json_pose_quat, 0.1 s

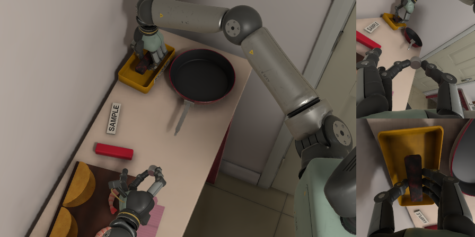R 516 -685 912, 0 0 -100, -89 46 0, 24, tips 0 -22 145, 23 20 146, 0 20 146, -23 20 146. L 484 -219 1026, -31 -92 -23, -76 9 65, 21, tips 0 20 144, 23 -78 145, 0 -18 146, -23 -78 145. Base. Camera 487 479 2426, -4 -53 -85, -100 -3 7
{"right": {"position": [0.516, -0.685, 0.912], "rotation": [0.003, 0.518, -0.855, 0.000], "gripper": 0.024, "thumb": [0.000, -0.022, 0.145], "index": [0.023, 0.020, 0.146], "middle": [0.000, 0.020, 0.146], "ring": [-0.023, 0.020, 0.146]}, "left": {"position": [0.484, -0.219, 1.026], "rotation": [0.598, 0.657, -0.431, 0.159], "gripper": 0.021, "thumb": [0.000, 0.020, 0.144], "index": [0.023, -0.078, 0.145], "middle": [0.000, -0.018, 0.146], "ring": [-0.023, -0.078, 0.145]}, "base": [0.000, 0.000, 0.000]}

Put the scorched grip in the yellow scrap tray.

{"right": {"position": [0.517, -0.686, 0.893], "rotation": [0.002, 0.518, -0.856, 0.002], "gripper": 0.009, "thumb": [0.000, 0.003, 0.135], "index": [0.023, 0.006, 0.142], "middle": [0.000, 0.006, 0.141], "ring": [-0.023, 0.005, 0.141]}, "left": {"position": [0.484, -0.219, 1.027], "gripper": 0.006, "thumb": [0.000, 0.004, 0.138], "index": [0.023, -0.077, 0.145], "middle": [0.000, 0.005, 0.135]}}
